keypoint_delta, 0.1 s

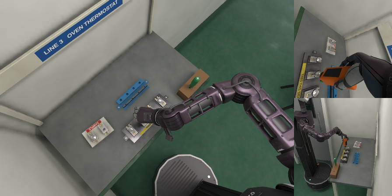R 41 786 180, 5 93 36, -100 6 -2, 37, tips 10 11 107, 20 60 105, 2 61 104, -12 62 104, -24 79 90. Base. Camera 1824, 6 95 32, 100 -6 0

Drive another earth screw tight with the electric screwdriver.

R501501502489499501520500500t506536493i499488497m501486495r501486497l500500500 B500500500
